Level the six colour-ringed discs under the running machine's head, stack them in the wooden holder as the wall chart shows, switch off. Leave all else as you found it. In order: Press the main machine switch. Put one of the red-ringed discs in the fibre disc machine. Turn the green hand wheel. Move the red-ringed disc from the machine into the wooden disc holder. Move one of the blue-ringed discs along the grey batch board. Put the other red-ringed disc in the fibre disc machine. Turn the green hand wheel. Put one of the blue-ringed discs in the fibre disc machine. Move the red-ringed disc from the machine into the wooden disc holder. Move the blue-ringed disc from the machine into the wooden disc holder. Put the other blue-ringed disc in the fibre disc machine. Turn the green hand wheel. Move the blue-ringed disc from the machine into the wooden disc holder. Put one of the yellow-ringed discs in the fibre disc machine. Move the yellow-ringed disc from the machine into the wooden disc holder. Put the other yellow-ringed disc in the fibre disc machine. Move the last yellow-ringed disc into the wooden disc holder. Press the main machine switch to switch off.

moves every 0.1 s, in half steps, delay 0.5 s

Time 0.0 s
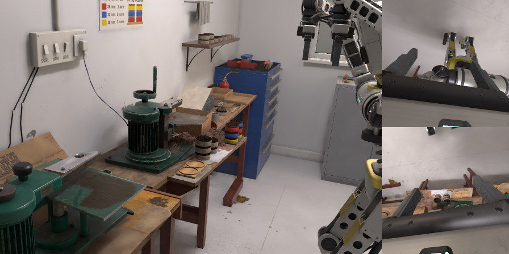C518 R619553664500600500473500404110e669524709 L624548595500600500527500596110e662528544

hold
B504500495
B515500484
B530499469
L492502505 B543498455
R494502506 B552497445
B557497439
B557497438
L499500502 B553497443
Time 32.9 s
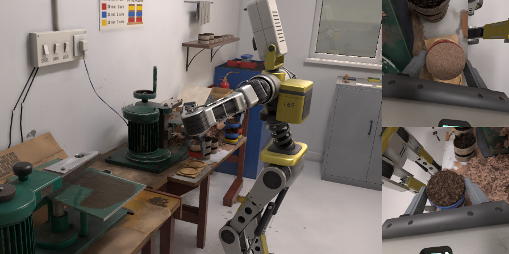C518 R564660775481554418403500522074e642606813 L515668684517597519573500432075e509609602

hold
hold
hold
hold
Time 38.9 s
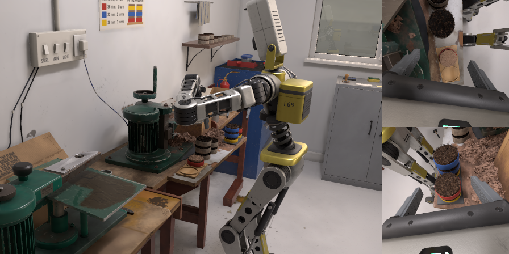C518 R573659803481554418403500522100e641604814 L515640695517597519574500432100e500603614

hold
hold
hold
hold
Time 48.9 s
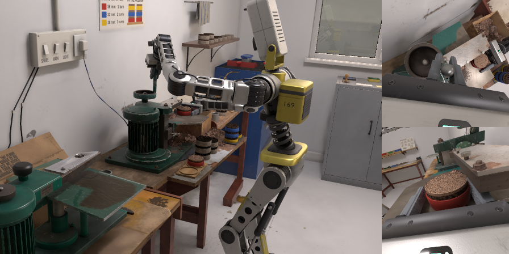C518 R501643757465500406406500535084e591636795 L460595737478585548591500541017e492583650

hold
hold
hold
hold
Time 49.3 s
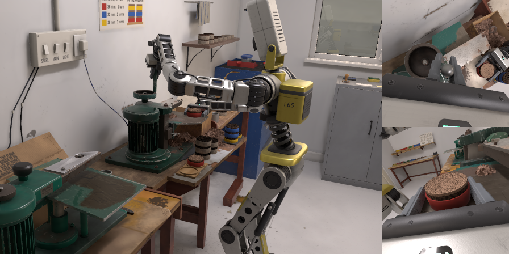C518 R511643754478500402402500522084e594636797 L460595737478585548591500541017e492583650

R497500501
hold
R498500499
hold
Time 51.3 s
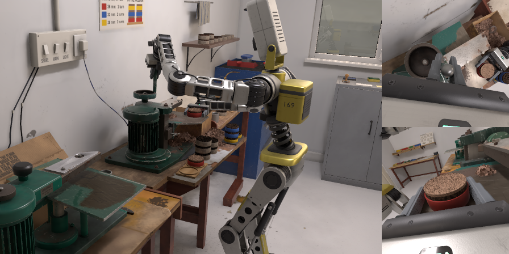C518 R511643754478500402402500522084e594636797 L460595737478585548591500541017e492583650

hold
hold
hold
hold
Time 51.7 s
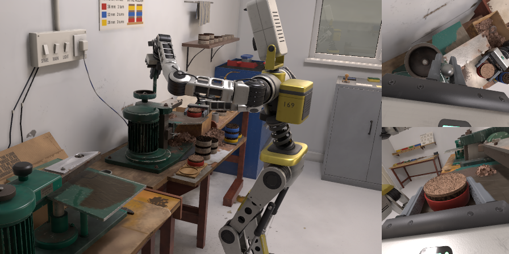C518 R511643754478500402402500522084e594636797 L460595737478585548591500541017e492583650

hold
hold
hold
hold
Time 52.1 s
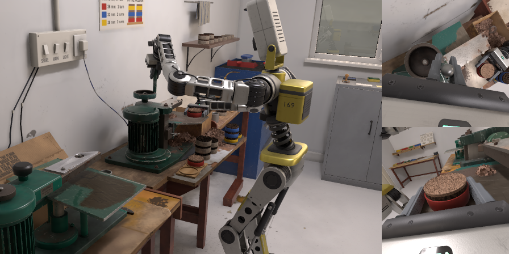C518 R511643754478500402402500522084e594636797 L460595737478585548591500541017e492583650

R507472530511500498515 L489500514
R520450558522500495500 L475500529
R551470561525500494500 L456500536
R581502547523500493500 L442500532
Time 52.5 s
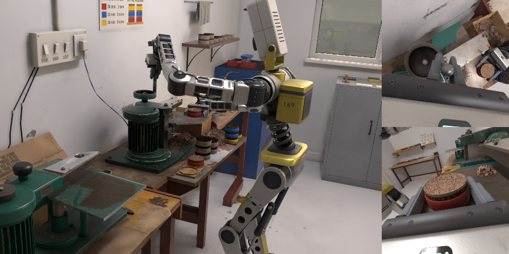C518 R511643754478500402402500522084e594636797 L460595737478585548591500541017e492583650

R596516540523500493500 L433500512
R598518536525500494500 L431500494
R598518536525500494500 L430500472
R598516536524498496500 L434500451
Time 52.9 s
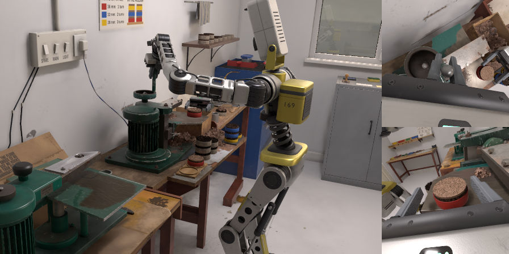C518 R517637763478513403402500522099e600629804 L456595742478585548591500541017e492581656

R596522535522498495500 L447500438
R594530538523498493500 L466500431
R590542541525498494500 L484500428
R580548539522500495500 L503500428e488512429
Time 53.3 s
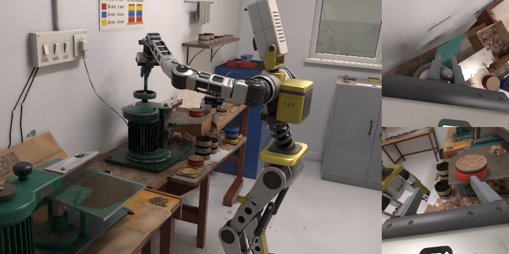C518 R539640772478532408403500523099e622621811 L444595745478585548591501541017e494578665

R547532523514500497500 L521500433e492514419
R516510508 L536500443
L550500458
R501500498 L562500473
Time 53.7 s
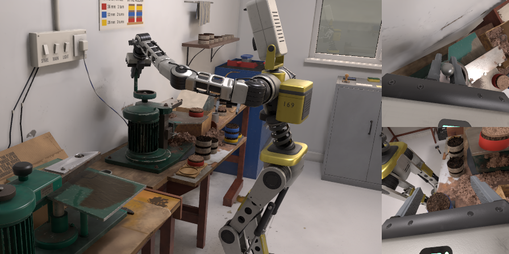C518 R560647781480549415402500522099e640608813 L436595732478585548591500542017e493579657

L573500494
L575500517
R502500504 L572500543
L565500562500508500500
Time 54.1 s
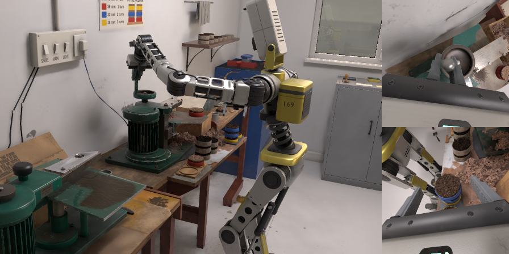C518 R566652784481554418402500522099e644603813 L442595721477584548590500543017e492583642

R501502506 L546500577
L526500578
L505500567
R497502501 L494500551
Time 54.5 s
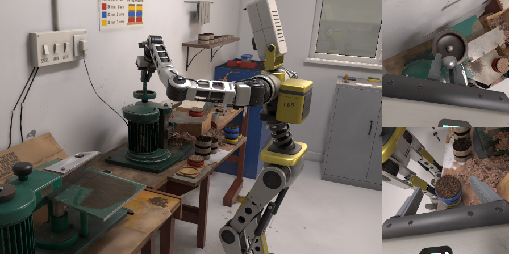C518 R566651783481555418402500522099e644603813 L454595719477585547590500544017e492585637

L489500536
L488500526502502501540
L492500516500502500540
R500500500 L498500506498502499525
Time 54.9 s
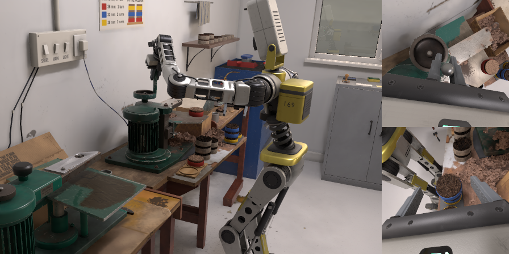C518 R566651784481554418403499522099e644603813 L461595733478585548591500542017e492584647

hold
L504496493
L517480466e500490462
L535466437500502500540
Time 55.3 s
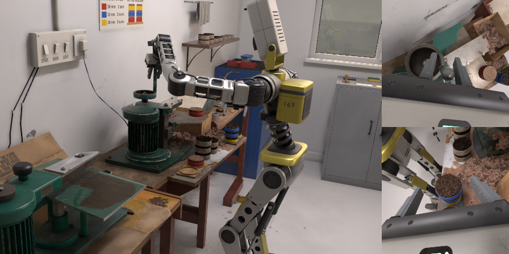C518 R566652784481554418403500522099e644603813 L458595738478585548591500541057e492583652

L563486445497508498500
L585518474492512497500
L594534491488514497500
L596538495488516497500
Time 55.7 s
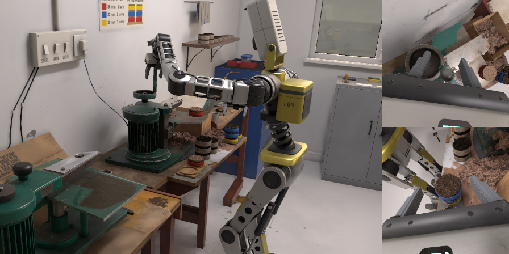C518 R566652784481554418403500522099e644603813 L460593735478585548591500541060e492582648

L593542507488518497500
L586548521488518497500
L574554540488518497500
L561556553489518495500e500512557
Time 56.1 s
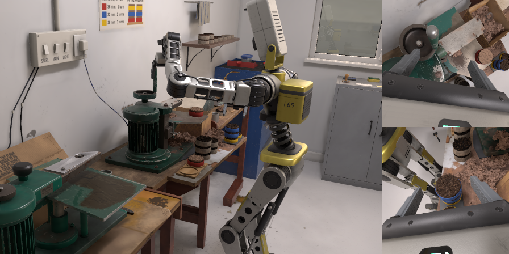C518 R566651784481554418402500522099e644603813 L477595727482587545594501534100e492583640

L547558563489518495500e503510566
L539556570489516498500
L535556572489516498500
L535556572489516498500
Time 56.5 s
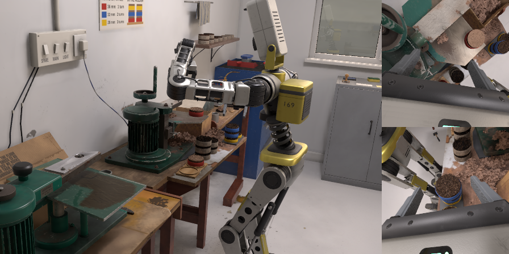C518 R566651784481554418402500522099e644603813 L495605732489591539598502521100e491586646

L536556570489514498500
L534552566492514497500
L519530541
L506510513500502500500
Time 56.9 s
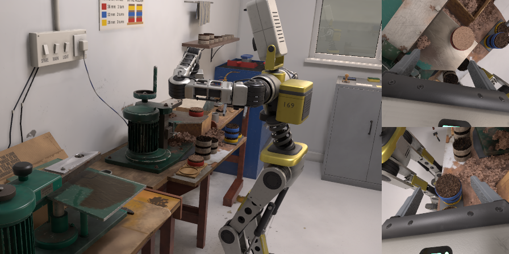C518 R566651784481554418402500522099e644603813 L505618746496595532600501508100e493589662

hold
L498500499500500500500
hold
hold
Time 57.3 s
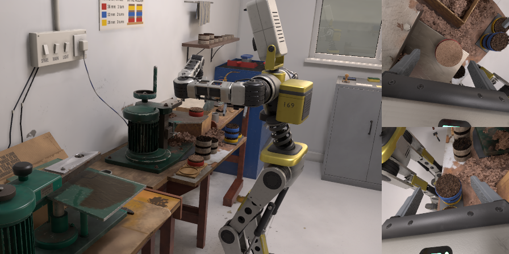C518 R566652784481554418402500522099e644603813 L512628760501597526600500499100e498592676

hold
hold
hold
hold
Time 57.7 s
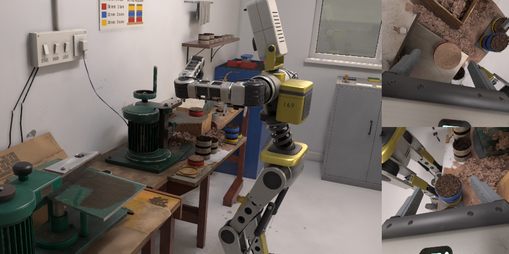C518 R566651784481554418402500522099e644603813 L511628760501597526600500499100e498592677

hold
hold
hold
hold
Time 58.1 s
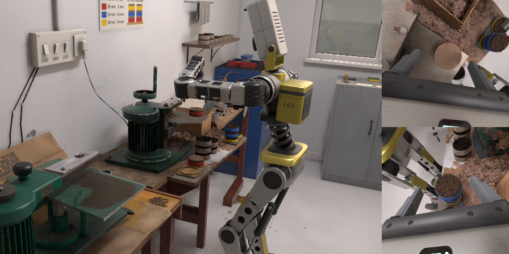C518 R566651784481554418402500522099e644603813 L511628760501597526600500499100e498592677

hold
hold
hold
hold
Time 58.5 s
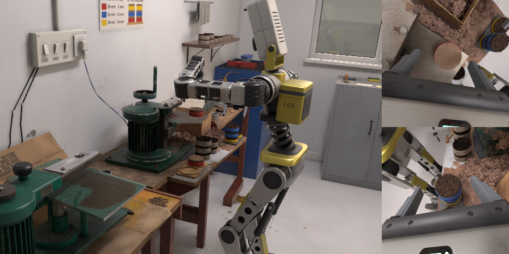C518 R566651784481554418402500522099e644603813 L511628760500597526600500499100e498592677

hold
hold
hold
hold
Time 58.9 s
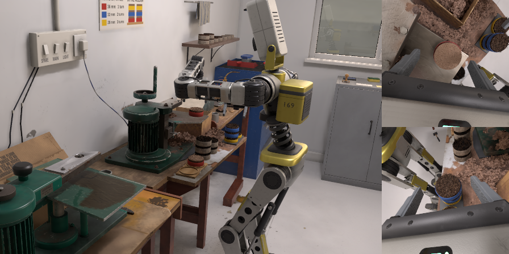C518 R566651784481554418402500522099e644603813 L511628760500597526600500499100e498592677

hold
hold
hold
R499504497 L503504499
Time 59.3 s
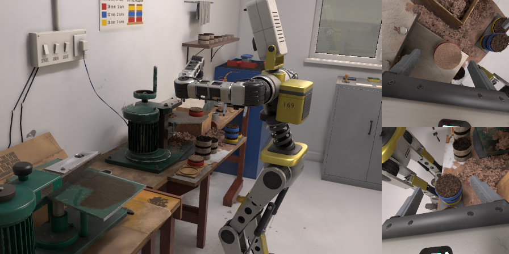C518 R566651784481554418402500522099e644603813 L511628760500597526600500499100e498592677

R495528485 L507524500
R492552471e489522498 L513548499
R494558468 L510556499
R494550472 L504552500
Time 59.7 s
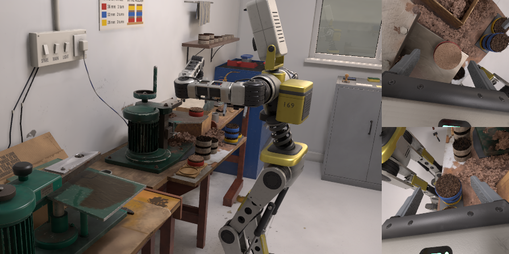C518 R566651784481554418402500522099e644603813 L511628760500597526600500499100e498592677

R497538479 L502540501
R497524486 L500526500
R498512492
L500502500
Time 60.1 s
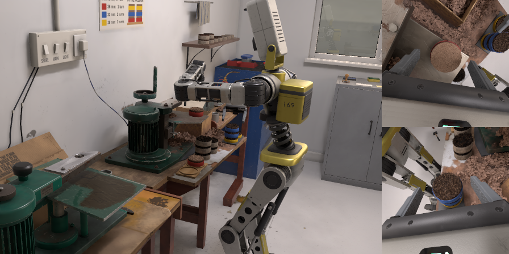C518 R565660779481554418402499522099e642607812 L513636759500597526600500499100e498597676

hold
R502500501501500498471 L500500500500500500471
hold
R500500500500500500500
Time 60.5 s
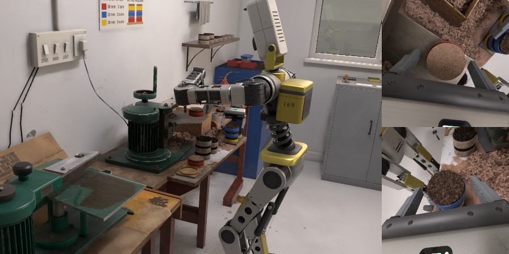C518 R564666775481554418402499522099e641611812 L513643759501597526600500499100e498600675

hold
R500498500 L501498498
R497484501500500500494 L500486496500502500494
R492464497 L499472487500504500500
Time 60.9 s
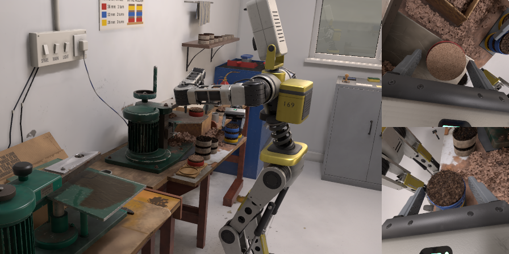C518 R564666775481555418402500522074e641611812 L513643759501597526600500499075e498600675

R478436493 L498468454500510500500
R463414488 L498472418500518500500e473488426
R456406484 L495486400500524500500
R450408482 L494500397500526500500
